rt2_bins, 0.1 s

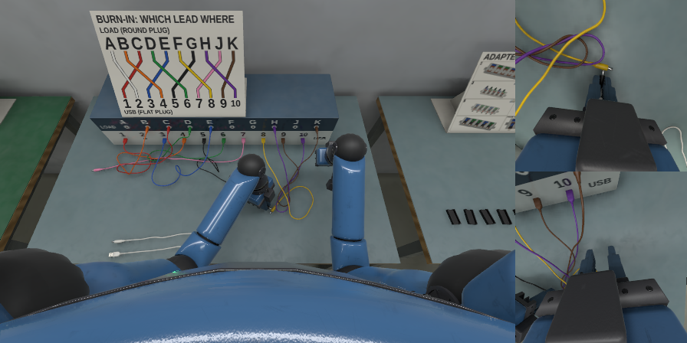R 502 -222 105, 38 0 -93, 0 -100 0, 26. L 384 -25 15, -12 -19 -97, -85 53 0, 8. Base. Head 0 62. Camera 94 0 803, 47 0 -88, 0 -100 0

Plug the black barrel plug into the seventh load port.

0 125 131 129 128 128 128 184 129 128 132 128 128 128 255 128 128 128 128 128
